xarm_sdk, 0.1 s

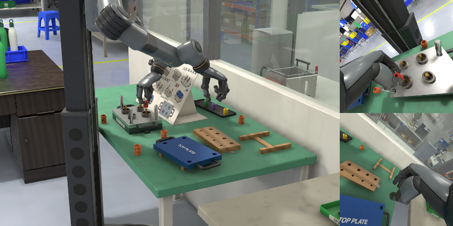R 463 -221 252, 0 0 -100, 92 40 1, 24, tips 17 26 124, 25 67 124, 6 67 124, -13 40 66. L 157 134 121, 0 0 -100, 68 73 0, 13, tips 17 -31 124, 25 -60 125, 6 -62 124, -14 -43 56. Base. Camera 419 -2049 828, -6 94 -33, 100 7 -1
right.set_servo_cartesian([462.8, -220.9, 252.3, 179.7, -0.1, 113.3])
right.set_gripper_position(217)
right.move_thumb(17.1, 26.1, 123.6)
right.move_index(25.4, 67.5, 124.5)
right.move_middle(5.6, 66.7, 124.1)
right.move_ring(-13.1, 40.4, 66.4)
left.set_servo_cartesian([156.7, 133.9, 121.0, -179.8, 0.0, 137.2])
left.set_gripper_position(112)
left.move_thumb(17.1, -31.4, 123.6)
left.move_index(24.6, -59.7, 124.7)
left.move_middle(5.6, -61.5, 124.5)
left.move_ring(-13.6, -43.0, 56.1)
base.move(0.0, 0.0, 0.0)

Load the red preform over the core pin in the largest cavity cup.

right.set_servo_cartesian([462.3, -220.7, 252.3, 179.7, -0.1, 113.3])
right.move_thumb(17.2, 25.9, 123.5)
right.move_index(25.8, 67.5, 124.5)
right.move_middle(5.6, 66.6, 123.8)
right.move_ring(-13.3, 40.4, 66.5)
left.set_servo_cartesian([157.8, 135.8, 115.9, -179.8, 0.7, 137.2])
left.set_gripper_position(3)
left.move_thumb(17.7, -41.5, 120.9)
left.move_index(23.7, -54.0, 122.9)
left.move_middle(5.6, -56.3, 122.5)
left.move_ring(-13.4, -43.1, 56.1)
